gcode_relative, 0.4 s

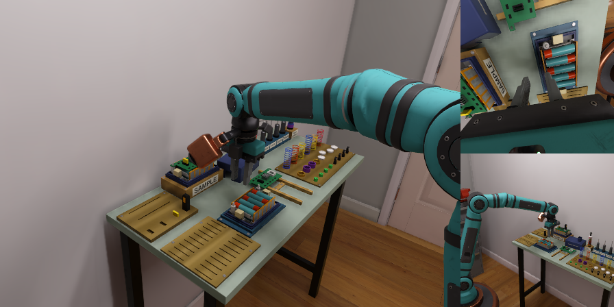R 748 -194 871, 0 0 -100, -99 -16 0, 31. Camera 201 407 1348, 63 -64 -45, -69 -72 6

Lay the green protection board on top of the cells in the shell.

G91 G1 X16.3 Y-78.7 Z-12.7 A0.1 B0.1 C-0.5 S30.9
